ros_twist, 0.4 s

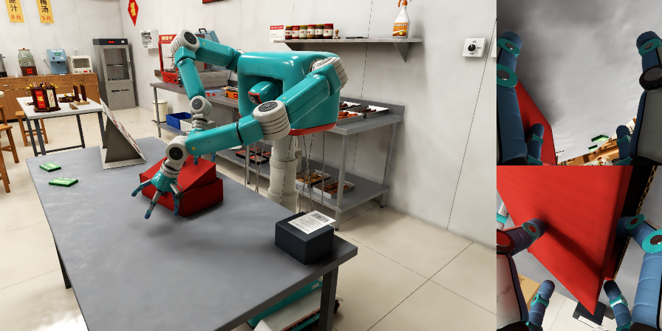R 442 41 133, 31 36 -88, -85 52 -9, 85, tips 0 -49 123, 51 0 123, 0 49 123, -49 0 123. L 630 112 57, 33 -33 -89, 61 79 -6, 126, tips 0 73 123, 73 0 123, 0 -70 124, -73 0 123. Base. Camera 913 1084 547, -52 -78 -35, -83 56 -1

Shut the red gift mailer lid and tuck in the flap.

right_twist: {linear: {x: -0.013, y: 0.001, z: -0.016}, angular: {x: 0.06, y: -0.20, z: 0.02}}
right_gripper: {position: 0.085}
right_thumb: {thumb_x: 0.000, thumb_y: 0.000, thumb_z: 0.000}
right_index: {index_x: -0.003, index_y: 0.000, index_z: 0.001}
right_middle: {middle_x: 0.000, middle_y: 0.000, middle_z: 0.000}
right_ring: {ring_x: 0.000, ring_y: 0.000, ring_z: 0.000}
left_twist: {linear: {x: 0.000, y: 0.000, z: 0.000}, angular: {x: 0.00, y: 0.00, z: 0.00}}
left_gripper: {position: 0.126}
left_thumb: {thumb_x: 0.000, thumb_y: 0.000, thumb_z: 0.000}
left_index: {index_x: 0.000, index_y: 0.000, index_z: 0.000}
left_middle: {middle_x: 0.000, middle_y: -0.002, middle_z: 0.000}
left_ring: {ring_x: 0.000, ring_y: 0.000, ring_z: 0.000}
cmd_vel: {linear: {x: 0.000, y: 0.000}, angular: {z: 0.000}}
